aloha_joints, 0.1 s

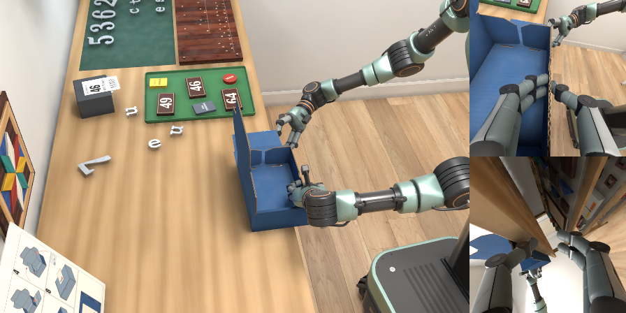R joints 5 29 51 126 -59 87, 542 -352 774, 74 63 -21, -41 18 -89, 29, tips 0 -24 145, 12 22 146, -12 23 147. L joints 41 -11 45 47 -90 3, 578 -64 877, -14 -81 -57, -99 10 11, 0, tips 0 8 145, 12 -6 145, -12 -7 147. Torso joints 728. Base. Camera 1008 861 1957, -18 -70 -69, -97 25 0
[0.716, -0.198, 0.789, 0.815, -1.565, 0.061, 0.00, 0.000, 0.008, 0.145, 0.012, -0.006, 0.145, -0.012, -0.007, 0.147, 0.085, 0.505, 0.890, 2.207, -1.024, 1.517, 0.23, 0.000, -0.024, 0.145, 0.012, 0.022, 0.146, -0.012, 0.023, 0.147, 0.728, 0.000, 0.000, 0.000]

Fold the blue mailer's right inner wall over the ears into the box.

[0.716, -0.198, 0.789, 0.815, -1.566, 0.062, 0.00, 0.000, -0.012, 0.133, 0.012, 0.008, 0.138, -0.012, 0.010, 0.138, 0.048, 0.544, 1.037, 2.139, -0.967, 1.636, 0.23, 0.000, -0.024, 0.145, 0.012, 0.023, 0.146, -0.012, 0.023, 0.146, 0.728, 0.000, 0.000, 0.000]
